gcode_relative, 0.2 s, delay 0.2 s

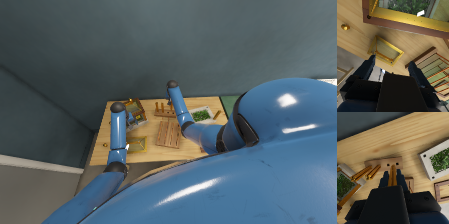R 597 -328 200, 14 -8 -99, -51 -86 0, 22. L 532 50 218, 0 0 -100, 0 -100 0, 94. Base. Camera 92 -31 957, 48 -25 -84, -46 -89 0

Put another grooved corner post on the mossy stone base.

T1 G91 G1 X-21.6 Y-42.4 Z1.2 A0.2 B-0.1 C5.6 S0.0
